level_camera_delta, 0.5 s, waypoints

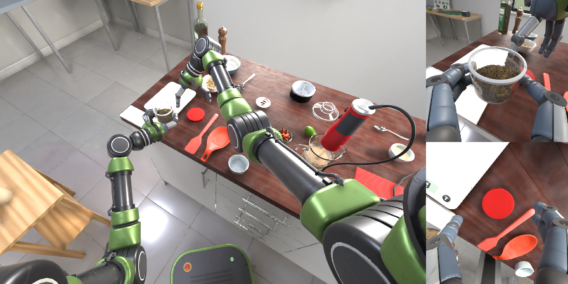R -87 607 622, -1 100 0, 95 1 31, 121, tips 0 -69 145, 12 69 146, -12 68 146. L -196 592 533, 16 29 95, 99 0 -16, 68, tips 0 42 145, 12 -43 146, -12 -44 147. Base. Head -9 56. Camera 697, 0 83 56, 100 0 0

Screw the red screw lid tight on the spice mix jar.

R495503503500500500501t500499500i500500500m500500500 L495503503500500499485t500473494i500524497m500523497 B493493502
